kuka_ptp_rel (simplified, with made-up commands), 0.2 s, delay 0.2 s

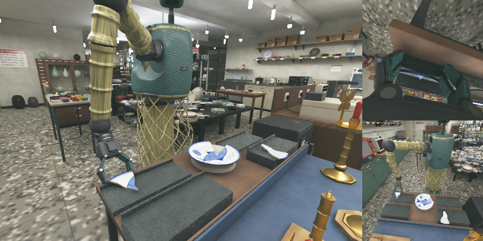R joints 110 37 -25 114 -50 56 3, 525 -592 813, 66 5 -75, -8 100 0, 92. Torso joints 800. Base. Camera 1130 -772 1213, -75 61 -28, 63 78 2

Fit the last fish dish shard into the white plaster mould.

PTP_REL {A1 1.91, A2 -0.72, A3 -1.09, A4 1.44, A5 -0.14, A6 -0.23, A7 0.21}
GRIP(81.6)
